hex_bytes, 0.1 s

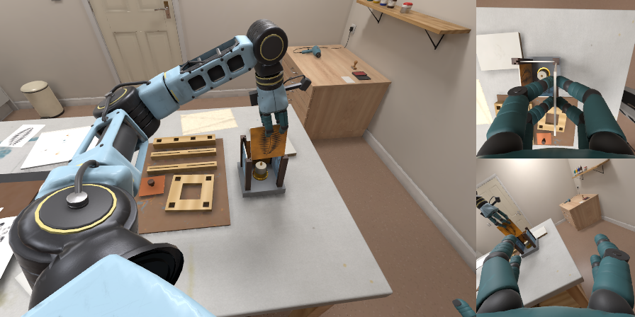R 382 376 64, 2 16 99, 90 43 -9, 112, tips 19 -66 131, 19 66 131, -19 66 131, -19 -66 131. L 95 352 463, 19 98 4, 13 2 -99, 0, tips 19 6 130, 19 -7 130, -19 -7 131, -19 6 130. Base. Head 45 45. Camera 621, 0 70 71, 100 0 0

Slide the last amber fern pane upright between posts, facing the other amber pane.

8008008008008008000008008008008008008008008008008008008007FF8038178017F0801FFF800800800800800800800800800800800800800800800800800
